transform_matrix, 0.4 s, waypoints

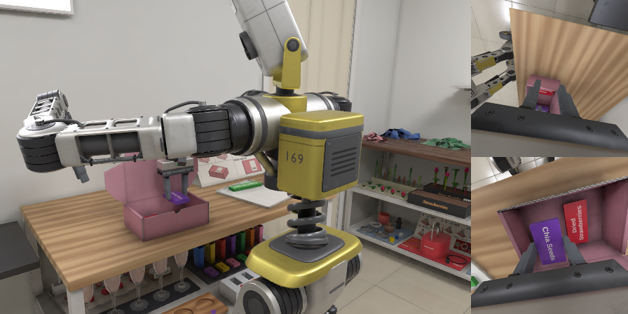R 463 32 98, 0 0 -100, 9 100 0, 51. L 483 322 211, -2 -26 -97, 100 -8 0, 34. Base. Camera -508 647 505, 72 -65 -24, -67 -74 1
right matrix: -0.996 0.088 -0.002 0.463 0.088 0.996 -0.001 0.032 0.002 -0.002 -1.000 0.098; gripper: 0.051
left matrix: 0.077 0.997 -0.022 0.483 0.962 -0.080 -0.260 0.322 -0.261 -0.001 -0.965 0.211; gripper: 0.034
base: 0.000 0.000 0.000

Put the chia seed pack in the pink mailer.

right matrix: -0.996 0.088 -0.001 0.462 0.088 0.996 -0.001 0.032 0.001 -0.001 -1.000 0.033; gripper: 0.047
